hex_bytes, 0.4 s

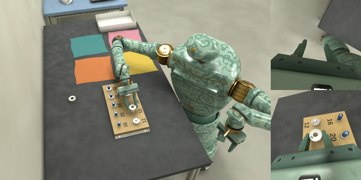R -15 1009 843, 26 63 -73, -94 -1 -35, 38. L 398 925 563, 1 100 0, -50 1 86, 57. Base. Camera 1078, 0 72 69, 100 0 0

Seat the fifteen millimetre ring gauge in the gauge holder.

7BE7E983F800800800BEB8008008008008008007A5800800800
